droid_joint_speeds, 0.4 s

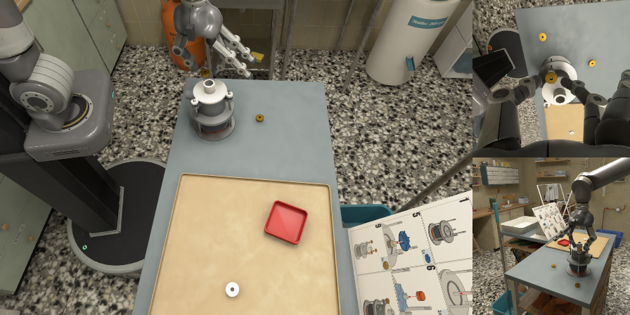R joints 3 -1 6 115 -22 78 0, 467 22 1048, 0 0 -100, 95 -32 0, 36, tips 0 -31 176, 30 125 157, 0 29 178, -30 125 157. Torso joints 676. Camera 476 -603 1563, 6 53 -85, 99 -14 -2

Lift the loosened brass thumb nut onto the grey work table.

[0.00, 0.02, 0.00, 0.04, 0.02, -0.07, 0.04, 0.76, 0.000, 0.000, 0.000, 0.000, 0.000, 0.000, 0.000, 0.000, 0.000, 0.000, 0.000, 0.000, 0.000]
